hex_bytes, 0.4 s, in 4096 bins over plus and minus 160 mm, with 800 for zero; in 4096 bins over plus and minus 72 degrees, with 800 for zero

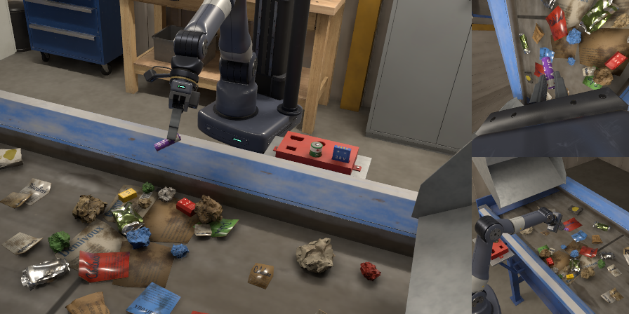R -117 634 1072, -15 76 -63, -9 63 77, 17. Camera 914, 3 54 84, 100 -5 0

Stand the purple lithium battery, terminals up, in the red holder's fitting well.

2E489E485877640999FFA
